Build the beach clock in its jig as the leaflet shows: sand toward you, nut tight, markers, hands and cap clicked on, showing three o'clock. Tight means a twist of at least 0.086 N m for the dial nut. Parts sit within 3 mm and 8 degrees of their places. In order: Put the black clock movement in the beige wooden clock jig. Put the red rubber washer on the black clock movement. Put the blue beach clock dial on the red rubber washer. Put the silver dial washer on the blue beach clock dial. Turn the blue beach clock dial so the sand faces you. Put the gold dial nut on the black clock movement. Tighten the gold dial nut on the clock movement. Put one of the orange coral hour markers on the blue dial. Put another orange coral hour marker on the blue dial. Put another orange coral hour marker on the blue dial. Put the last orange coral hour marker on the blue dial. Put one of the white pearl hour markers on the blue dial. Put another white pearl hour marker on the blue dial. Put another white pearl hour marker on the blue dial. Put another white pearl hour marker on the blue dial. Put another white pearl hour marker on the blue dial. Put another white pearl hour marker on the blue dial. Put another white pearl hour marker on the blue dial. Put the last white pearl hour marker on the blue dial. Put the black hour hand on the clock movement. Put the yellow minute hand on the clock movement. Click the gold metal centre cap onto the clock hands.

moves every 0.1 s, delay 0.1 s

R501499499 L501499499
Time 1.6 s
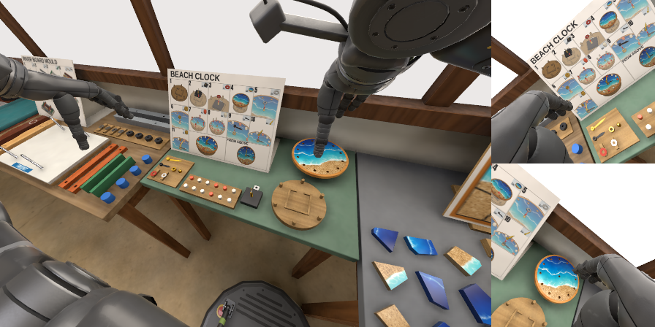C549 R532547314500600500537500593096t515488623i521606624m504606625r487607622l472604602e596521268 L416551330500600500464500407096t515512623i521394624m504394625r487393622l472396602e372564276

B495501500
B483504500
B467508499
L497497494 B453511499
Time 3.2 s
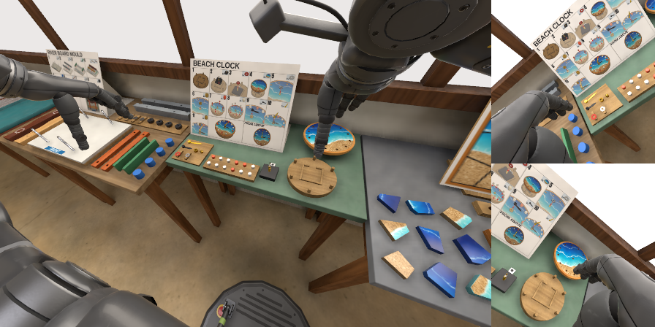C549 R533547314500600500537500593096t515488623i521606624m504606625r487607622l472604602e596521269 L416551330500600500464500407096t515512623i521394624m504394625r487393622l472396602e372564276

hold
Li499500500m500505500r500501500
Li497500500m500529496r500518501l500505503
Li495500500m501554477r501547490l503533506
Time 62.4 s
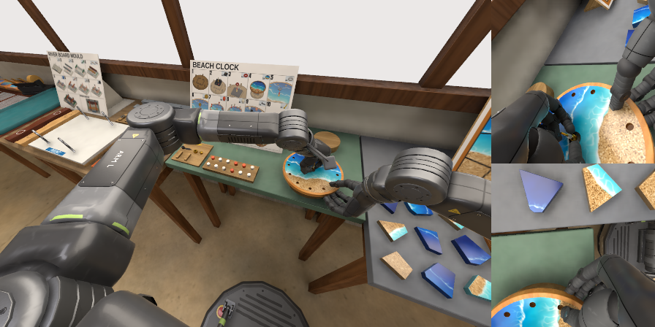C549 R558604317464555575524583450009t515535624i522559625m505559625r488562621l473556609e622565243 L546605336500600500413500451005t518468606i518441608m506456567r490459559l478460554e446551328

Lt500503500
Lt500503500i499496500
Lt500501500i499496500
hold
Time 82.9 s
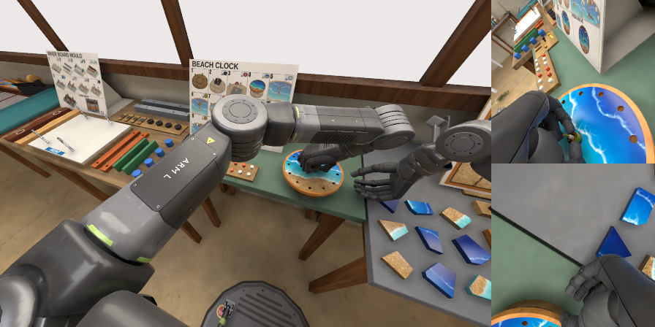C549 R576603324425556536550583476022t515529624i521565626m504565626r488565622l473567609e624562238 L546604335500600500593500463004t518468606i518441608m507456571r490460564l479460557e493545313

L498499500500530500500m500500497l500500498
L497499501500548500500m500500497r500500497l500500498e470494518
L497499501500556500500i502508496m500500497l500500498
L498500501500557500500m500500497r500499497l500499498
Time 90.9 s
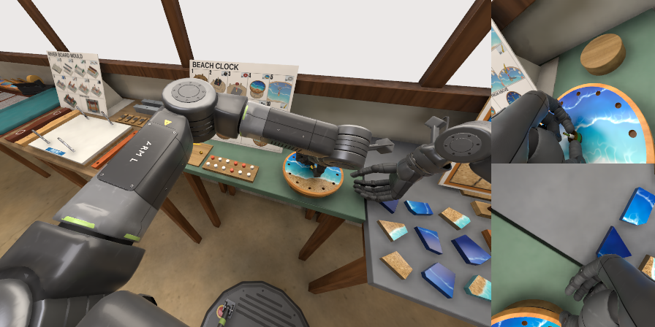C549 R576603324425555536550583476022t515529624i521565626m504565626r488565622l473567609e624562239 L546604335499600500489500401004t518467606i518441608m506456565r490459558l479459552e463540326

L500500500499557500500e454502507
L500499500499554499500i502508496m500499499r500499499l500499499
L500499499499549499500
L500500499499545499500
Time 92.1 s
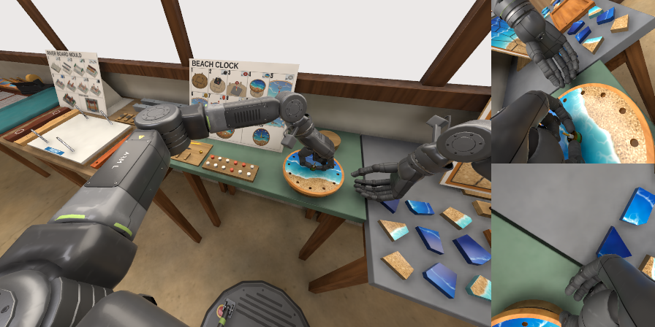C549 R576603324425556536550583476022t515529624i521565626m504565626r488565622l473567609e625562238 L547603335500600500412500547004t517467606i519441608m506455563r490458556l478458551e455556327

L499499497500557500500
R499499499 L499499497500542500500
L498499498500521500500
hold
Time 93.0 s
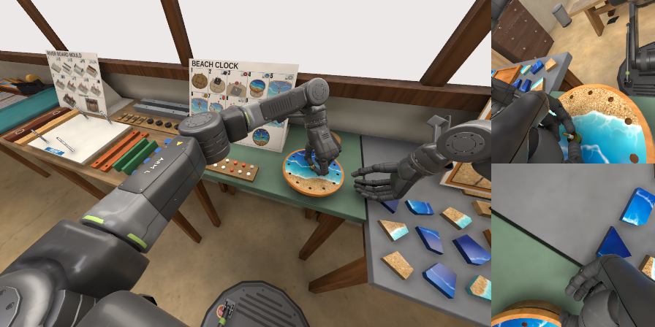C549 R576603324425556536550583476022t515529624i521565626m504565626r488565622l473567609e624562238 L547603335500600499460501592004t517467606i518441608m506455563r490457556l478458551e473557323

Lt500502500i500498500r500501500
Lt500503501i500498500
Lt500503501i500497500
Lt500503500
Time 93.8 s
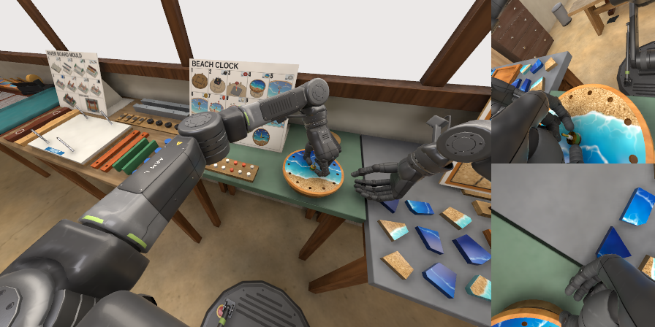C549 R576603324425556536550583476022t515529624i521565626m504565626r488565622l473567609e624562238 L547604335500600500460500592009t517471606i518436608m506456567r491459559l478459552e473557323

L499500500501474500500m500500506l501502506e470501508
L498500501501455500500m500499504r499500504
L497499501500445499500l501501504e443497511
L497498500500444499500m500500502r500500502l500500502
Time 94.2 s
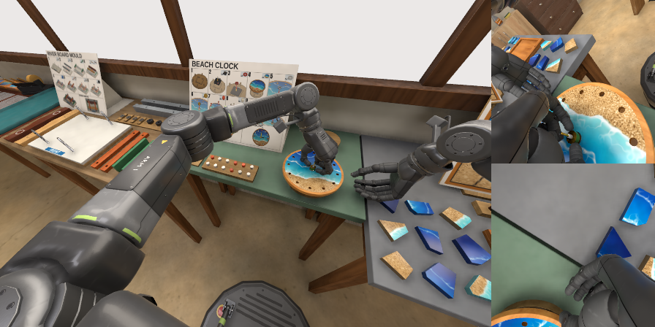C549 R576603324425556536550583476022t515529624i521565626m504565626r488565622l473567609e625562238 L547604335499600500421499561009t517470606i518436608m506456573r490460564l479461558e457557327

L498498500500449499500i500500499e461480504
L499498499500454498500r500500501
L499498499500458499500
L498499499500459499500e492484500
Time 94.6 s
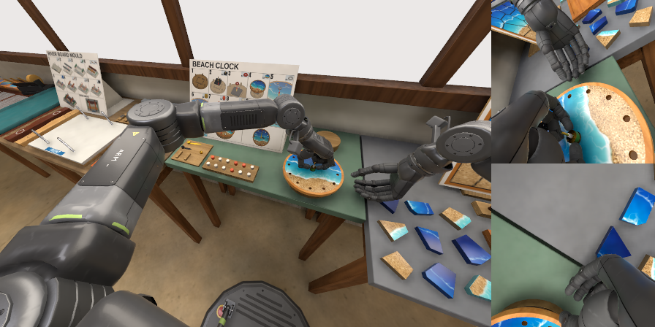C549 R577603324425556536550583476022t515529624i521565626m504565626r488565622l473567609e625562238 L546604336499600500400499500009t517470606i518436608m506457574r490460566l479461559e445549328

L499498499500460499500e499493500
L498499499500459499500
L499498500500456500500
L498499500500452500500
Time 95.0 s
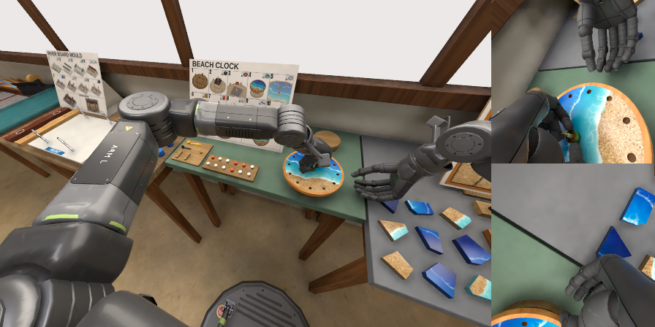C549 R577603324425556536550583476022t515529624i521565626m504565626r488565622l473567609e625562238 L546604335500600500416500446009t517470606i518436607m506457574r490460566l479461559e446546328

L499499499500447500500
L499499498500444500500e543498496
L499499499500443500500
L498499499501442501500
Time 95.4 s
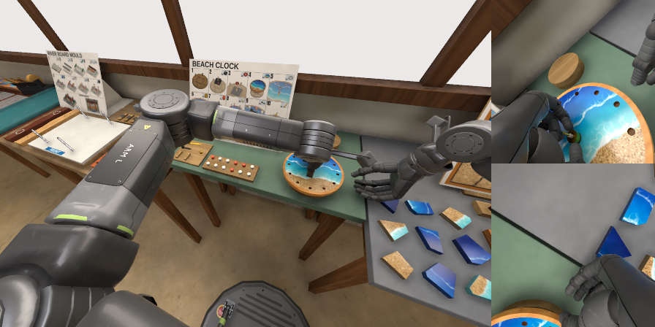C549 R576603324425556536550583476022t515529624i521565626m504565626r488565622l473567609e625562238 L546604335501600500474500403009t517470606i518436607m506457574r490460566l479461559e461546327

L498500498500442501500e552506486
L499499497500442501500e552497482
L499499497499442501500e550488479
L499498497499442501500
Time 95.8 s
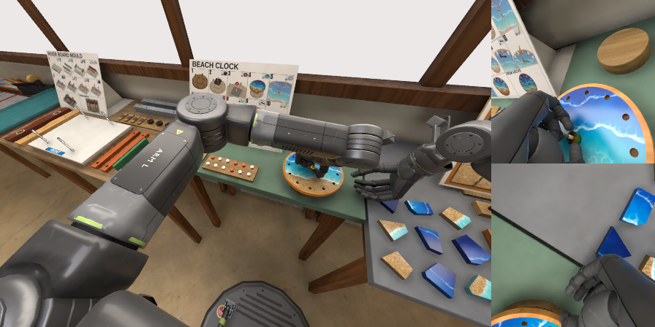C549 R576603324425556536550583476022t515529624i521565626m504565626r488565622l473567609e624562238 L545604335501600500551500414009t517470606i518436607m506457574r490460566l479461559e480545321

L499498498500443501500e542502477
L499499498500450501500e535498478
L499498498500469500500
hold
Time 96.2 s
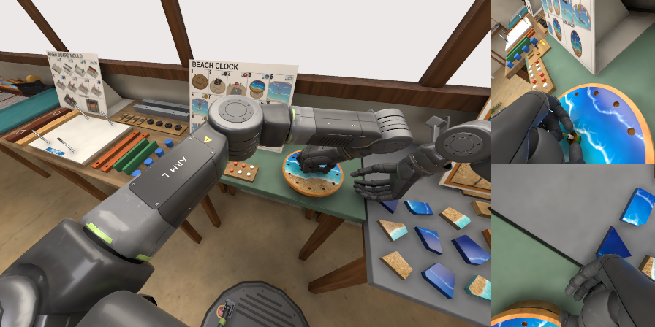C549 R576603324425556536550583476022t515529624i521565626m504565626r488565622l473567609e624562238 L545604334500600500593500463009t517470606i518436607m506457574r490460566l479461559e493545314

hold
L498499500t500496500i500504500
Lt500495500
Lt500497500i501505500
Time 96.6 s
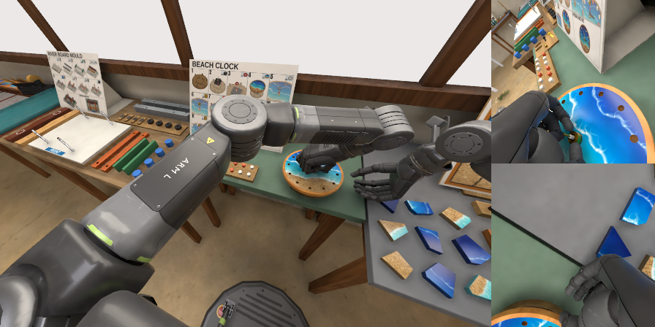C549 R576603324425556536550583476022t515529624i521565626m504565626r488565622l473567609e624562238 L545604334500600500593500464006t517468607i518438608m506457574r490460566l479461559e493545314

Lt500501500i500505500
Li500501500
Lt500498498i500502498m500500499r500500499
Lt501493497i501504497m500500497r500500497l501500497
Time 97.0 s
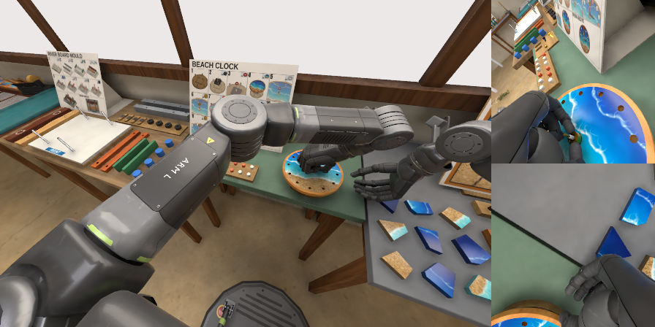C549 R576603324425556536550583476022t515529624i521565626m504565626r488565622l473567609e624562238 L545604334500600500593500464005t517469606i518441608m506457574r490460566l479461559e493545314

Lt501492496i501506496
L499499500500506500500t501493497i501506497m500500497r500500497
L498500500500526500500t501492497i501507497m500500497r500500497l501500497
L498499501500545500500m500500497e474495516
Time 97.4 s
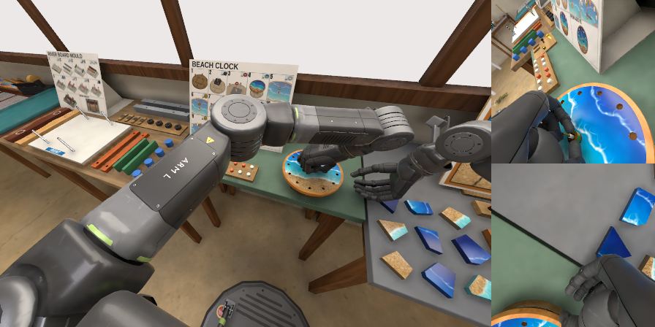C549 R576603324425555536550583476022t515529624i521565626m504565626r488565622l473567609e624562239 L545604335500600500587500452003t518467606i518441607m506457570r490460562l479461556e491544315

L497499501500555500500m500500497r500500497
L498500501500557500500m500500497r500499497l500500498
L499500501500557500500e457496518
L499500500500557500500m500500497r500499498l500499498
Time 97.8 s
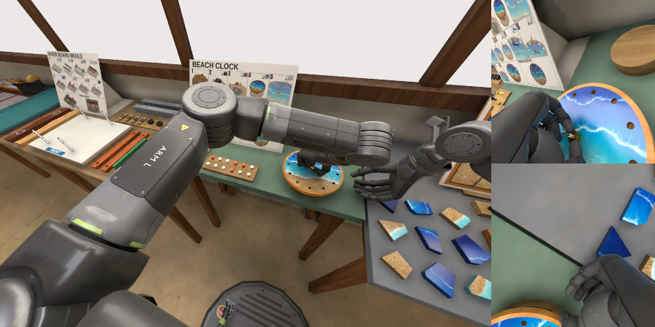C549 R576603324425555536550583476022t515529624i521565626m504565626r488565622l473567609e624562239 L545604335500600500529500404003t518467606i518441607m506457567r490459559l479461553e476541323

L499500500500556499500
L500500500500556500500m500499498r500499498e451498512
L500500500499557500500
L500500499499556500500t500493497m500499498l500499499e456502506
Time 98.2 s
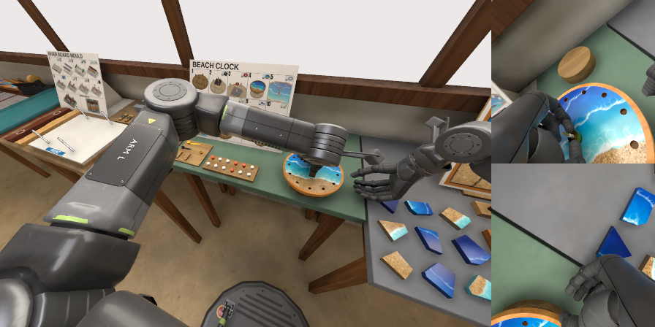C549 R576603324425556536550583476022t515529624i521565626m504565626r488565622l473567609e625562238 L546604336499600500453500412004t518467606i518440608m506456564r490458557l479460552e457540327

L500499499499552499500
L500499499500548499500m500499499r499499499
L500500499500544499500e484504500
L500500499499541499500
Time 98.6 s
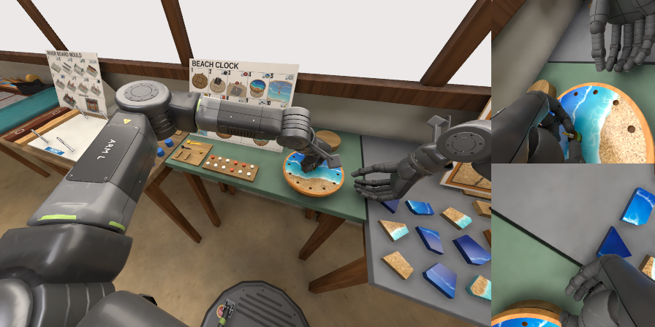C549 R577603324425556536550583476022t515529624i521565626m504565626r488565622l473567609e625562238 L546604336499600501408500461004t518466606i518440608m506455563r490458556l478459551e446542328

L500500498499539500500
L500500498499539500500e504528502
L500500498499541500500e511540501
L500500498499542500500
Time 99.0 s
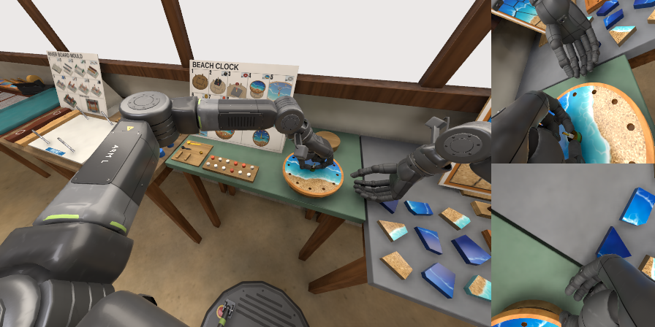C549 R576603324425556536550583476022t515529624i521565626m504565626r488565622l473567609e625562238 L546604336499600501401499514004t518466606i518440608m506455563r490458556l478459551e446550328

L500500498499547500500
L500500497499553500500t500494497i502509495r500499500l500499500
L499500497499557500500
L499499497500554500500
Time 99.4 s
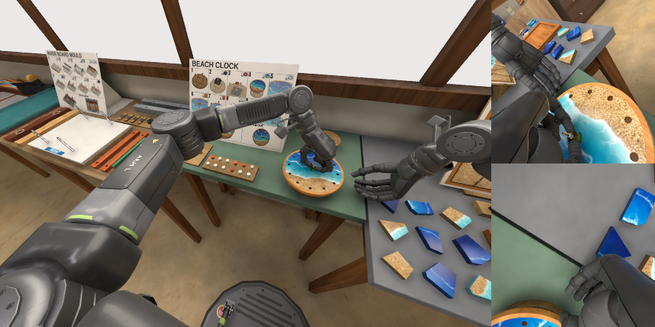C549 R576603324425556536550583476022t515529624i521565626m504565626r488565622l473567609e625562238 L547604335500600500433500574004t517467606i518440608m506455563r490457556l478458551e462558326

L498499497500536500500
L498499498500516500500
hold
hold
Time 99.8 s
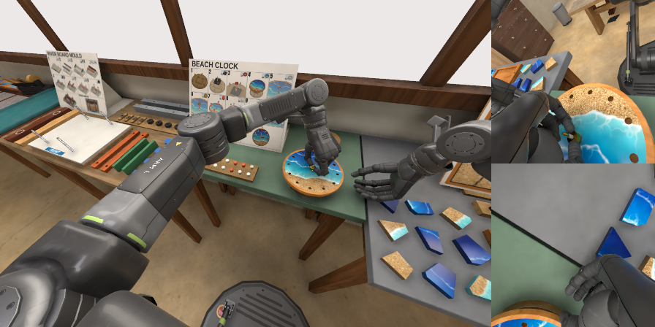C549 R576603324425556536550583476022t515529624i521565626m504565626r488565622l473567609e624562238 L547604335500600500460500592004t517467606i519441608m506455563r490457556l478458551e472557323

hold
Lt501497499i501504498
Lt501500500i500501500
Lt500501500i500499500
Lt500502500i500498500
Lt500503501i500497500
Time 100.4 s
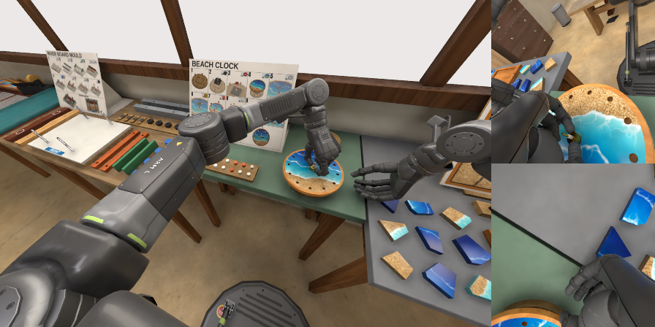C549 R576603324425556536550583476022t515529624i521565626m504565626r488565622l473567609e624562238 L547604335500600500460500592006t516468606i519439608m506455563r490457556l478458551e473557323

L499499499t500503501
Lt500502500
Lt500500499i499498500m500501503r500502502l500501502
Lm500502507r500502504
Lt501499500m500502507r500502507l501502506
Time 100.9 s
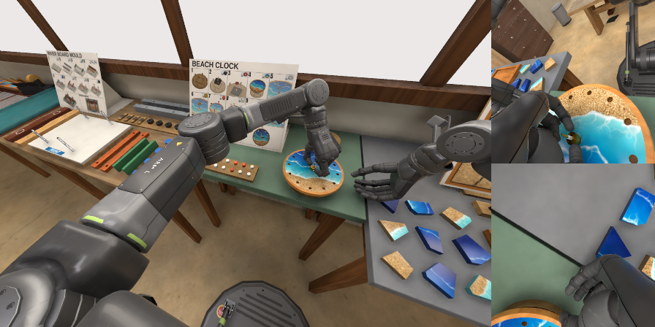C549 R576603324425556536550583476022t515529624i521565626m504565626r488565622l473567609e624562238 L547604335500600500460500592010t517471607i518436608m506455564r490458557l478459552e473557323

L499500500500488500500t501500500m500501507l501501503e488499504
L499500501500467500500m500500505l501502504
L497499501500450500500r500500502l501501503
L497498500500443499500r500500502e444497510
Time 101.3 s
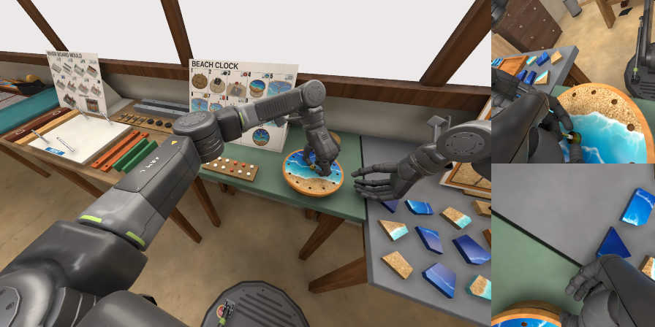C549 R576603324425555536550583476022t515529624i521565626m504565626r488565622l473567609e624562238 L547604335499600500436499577009t517470606i518435608m506457573r490459563l479461557e461558327

L498498500500446499500r500500502l500500502e453486506
L499498500500451499500m500500501e465477503
L499498499500455499500
L499498499500458499500
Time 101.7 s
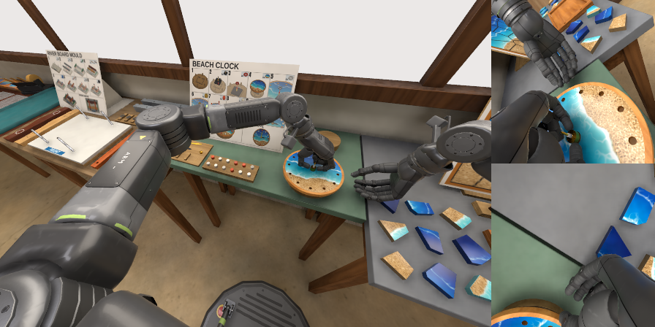C549 R577603324425556536550583476022t515529624i521565626m504565626r488565622l473567609e625562238 L546604336499600500401499517009t517470606i518435608m506457574r490459565l479461559e446550328

L498499499500460499500e493488500
L498499499500460499500
L498499499500457499500
L499498500500454500500
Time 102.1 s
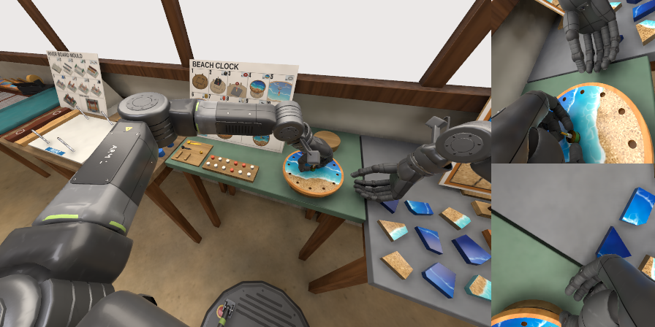C549 R577603324425556536550583476022t515529624i521565626m504565626r488565622l473567609e625562238 L546604335500600500407500462009t517470606i518435608m506457574r490459566l479461559e445546328

L499499499500451500500
L499499499501447500500
L499499498501443500500
L499499499500442500500e551502492
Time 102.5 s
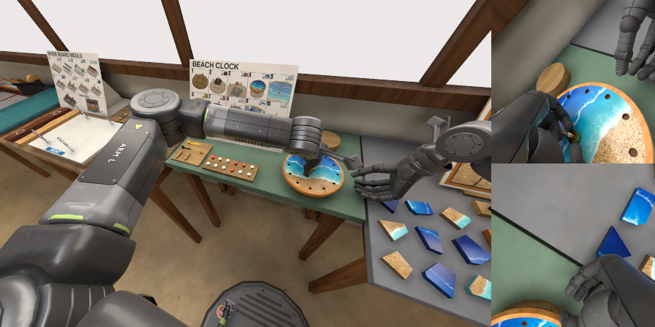C549 R577603324425556536550583476022t515529624i521565626m504565626r488565622l473567609e625562238 L546604335501600500452500412009t517470606i518435608m506457574r490459566l479461559e458546327

L498499498500443501500
L498499498500443501500e551505485
L498499497499442501500e551495481
L499499497499442501500e550489478
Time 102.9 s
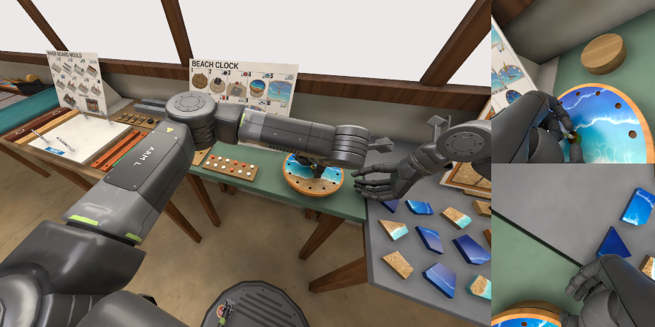C549 R576603324425555536550583476022t515529624i521565626m504565626r488565622l473567609e624562238 L545604335501600500528500404009t517470606i518435608m506457574r490459566l479461559e476547322

L499498498500442501500
L499499498500443501500e541503477
L499499498500455500500e531498481
L499497498500476500500
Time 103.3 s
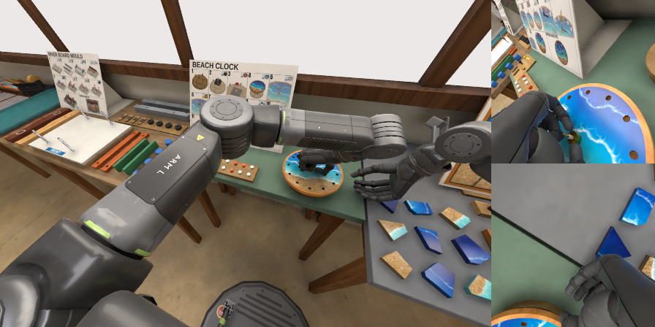C549 R576603324425556536550583476022t515529624i521565626m504565626r488565622l473567609e624562239 L545605335500600500588500453009t517470606i518435608m506457574r490459566l479461559e492545314

hold
hold
L499499500t500495500i501505500
hold
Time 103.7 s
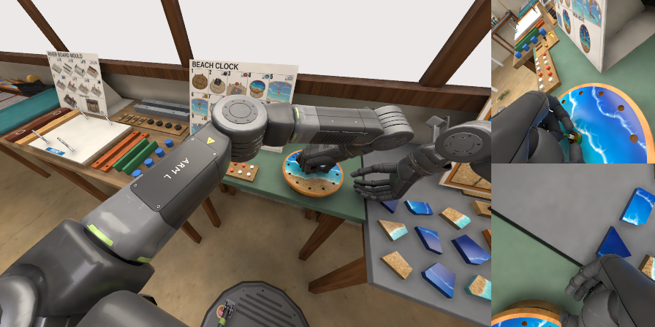C549 R576603324425556536550583476022t515529624i521565626m504565626r488565622l473567609e624562239 L545604334500600500593500464009t517470606i518436608m506457574r490459566l479461559e493545314

Lt500497500i501505500
Lt500502500i500506500
Lt500501499i500502499
Lt501497498i501504497m500499498r500500499l500500499
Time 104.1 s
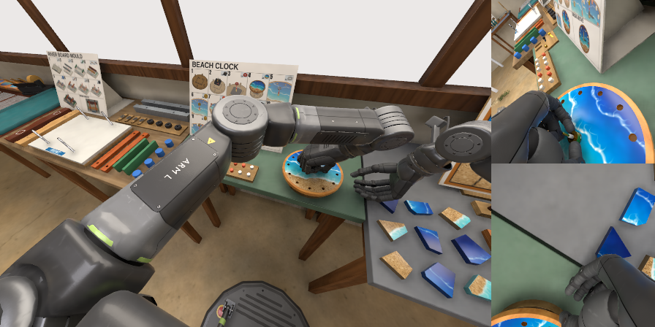C549 R576603324425556536550583476022t515529624i521565626m504565626r488565622l473567609e624562239 L545604335500600500593500464005t517469607i518441609m506457574r490459566l479461559e493545314

Lt501492497i501505496m500500497r500500497l501500497
Lt501492496i501506496m500500497
L498499500500512500500t501492497i501508497m500500497r500500497l501499497
L498500500500533500500m500500497r500500497l501499497e481497512
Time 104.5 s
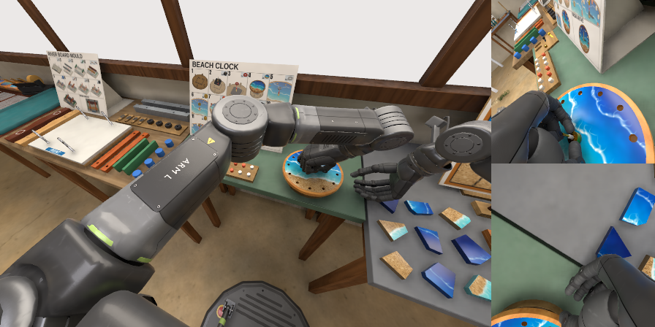C549 R576603324425555536550583476022t515529624i521565626m504565626r488565622l473567609e624562238 L546604335500600500593500463004t518467606i518441608m507457571r490459563l479461557e492544314

L498500501500549500500m500500497
L498500501500556500500i502508496m500500497r500500497l500500498e463495520
L498500501500557500500m500500497l500500498
L499500501500557500500m500500497r500499497l500500498
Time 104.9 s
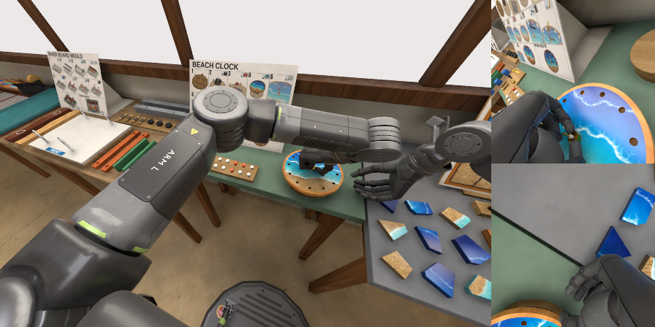C549 R576603324425555536550583476022t515529624i521565626m504565626r488565622l473567609e624562239 L545604335500600500551500414003t518467606i519441608m507456567r490459560l479460554e479542322

L499500501500557500500
L499500500500557500500m500499497r500499498l500499499
L500500500499557500500
L500500499499557499500e453502508
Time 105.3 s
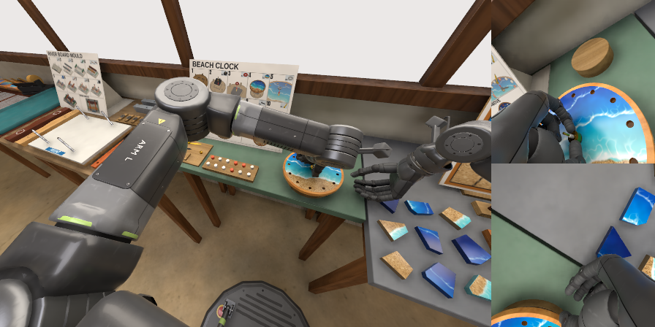C549 R576603324425555536550583476022t515529624i521565626m504565626r488565622l473567609e624562238 L546604336499600500475500403004t518467606i519441608m507456564r490458557l479460552e460540327

L500500499499555499500m500499499r500499499l500499499
L500500499500551499500
L500500499500547499500
L500500498500543499500
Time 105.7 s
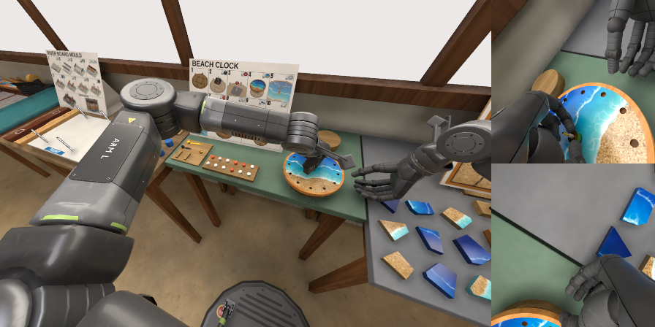C549 R577603324425556536550583476022t515529624i521565626m504565626r488565622l473567609e625562238 L546604335499600500417500445004t518467606i519441608m507455563r490458556l478458551e447542328

L500500498499540500500
L500500498499540500500
L500500498499540500500
L499500498499541499500e513536499
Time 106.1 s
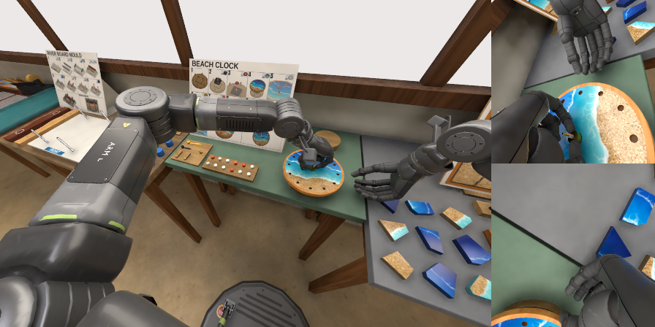C549 R576603324425556536550583476022t515529624i521565626m504565626r488565622l473567609e625562238 L546604336499600501400499498004t518467606i519441609m507455563r490458556l478458551e446548328

L499500498499543500500
L499500498499548500500
L499500497500555500500
L499500497500557500500
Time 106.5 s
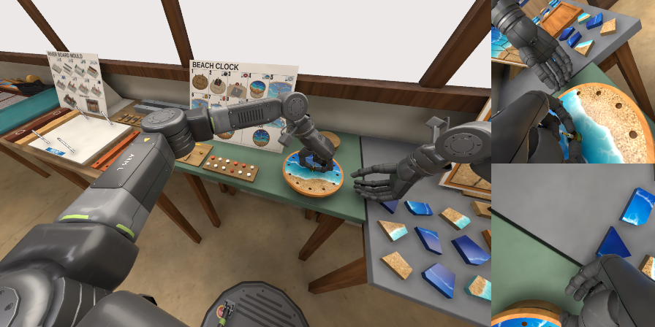C549 R577603324425556536550583476022t515529624i521565626m504565626r488565622l473567609e625562238 L547604336499600500418500557004t518467606i519441609m507455563r490458556l478458551e459558327

L499499497500549500500
L498499497500529500500
L498499498500511500500
hold
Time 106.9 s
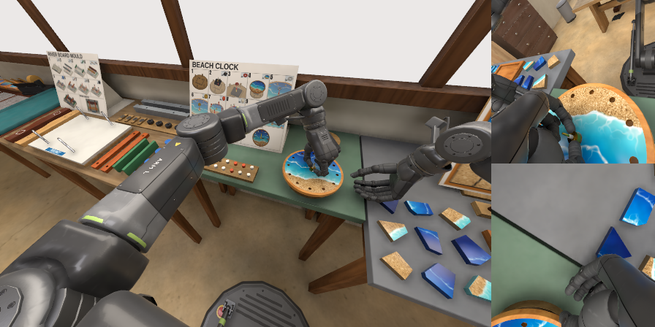C549 R576603324425555536550583476022t515529624i521565626m504565626r488565622l473567609e624562238 L547604335500600499459501591004t517467606i519441609m507455563r490458556l478458551e472558323

hold
Lt501494497
Lt500498499i500503498
Lt500501500i500499500
hold
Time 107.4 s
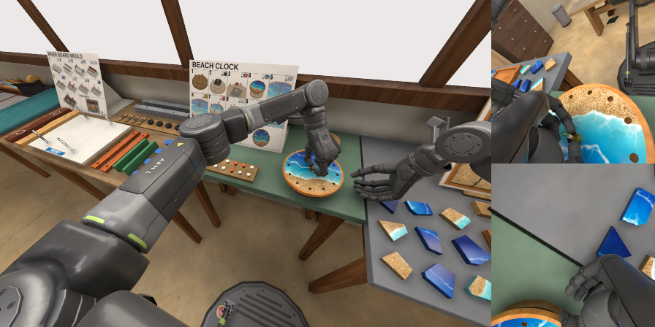C549 R576603324425556536550583476022t515529624i521565626m504565626r488565622l473567609e624562238 L547604335500600499461501592005t517467607i519441608m507455563r490458556l478458551e473558323

Lt500502500i500498500
Lt501503501i500497500
Lt501504501i500497500
Lt500503500
Lt500501499i500498500m500501502r500501501l500501501
